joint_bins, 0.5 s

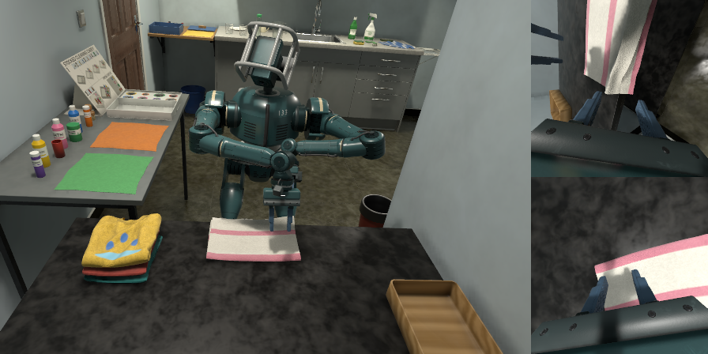R joints 95 3 -89 68 -106 81 66, 583 45 843, 38 3 -92, 1 -100 -3, 43. L joints 97 30 -109 143 -140 95 26, 382 93 801, 71 0 -70, -70 0 -71, 60. Torso joints 220. Base. Camera 1429 -74 1540, -85 6 -52, 2 100 8

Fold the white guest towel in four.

125 120 126 117 126 124 126 100 120 108 113 125 99 145 146 169 128 128 128 128
